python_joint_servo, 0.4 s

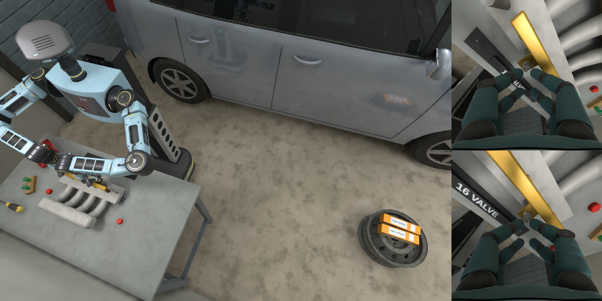R joints 86 30 -95 112 -90 95 -58, 363 -88 962, -13 -16 -98, 76 -65 0, 7, tips 18 -11 131, 19 12 131, -19 12 131, -19 -12 131. L joints 75 39 -84 117 -93 84 41, 367 62 961, -12 -17 -98, 81 -58 0, 10, tips 19 13 131, 19 -13 131, -19 -13 131, -19 13 131. Torso joints 743. Base. Camera 511 877 1950, -42 -21 -88, -34 94 -6
right.servo_j([1.497, 0.529, -1.660, 1.954, -1.568, 1.652, -1.004])
right.gripper.move(0.007)
right.move_thumb(0.018, -0.011, 0.131)
right.move_index(0.019, 0.012, 0.131)
right.move_middle(-0.019, 0.012, 0.131)
right.move_ring(-0.019, -0.012, 0.131)
left.servo_j([1.305, 0.684, -1.465, 2.037, -1.631, 1.471, 0.713])
left.gripper.move(0.010)
left.move_thumb(0.019, 0.013, 0.131)
left.move_index(0.019, -0.013, 0.131)
left.move_middle(-0.019, -0.013, 0.131)
left.move_ring(-0.019, 0.013, 0.131)
torso.move(0.743)
base.move(0.000, 0.000, 0.000)

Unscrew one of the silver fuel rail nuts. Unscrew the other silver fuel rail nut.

right.servo_j([1.457, 0.620, -1.618, 1.976, -1.495, 1.497, 0.020])
right.gripper.move(0.000)
right.move_thumb(0.018, -0.004, 0.131)
right.move_index(0.019, 0.005, 0.131)
right.move_middle(-0.019, 0.005, 0.131)
right.move_ring(-0.019, -0.004, 0.131)
left.servo_j([1.358, 0.583, -1.516, 1.946, -1.568, 1.651, -0.366])
left.gripper.move(0.000)
left.move_thumb(0.019, 0.004, 0.131)
left.move_index(0.019, -0.005, 0.131)
left.move_middle(-0.019, -0.004, 0.131)
left.move_ring(-0.019, 0.004, 0.131)
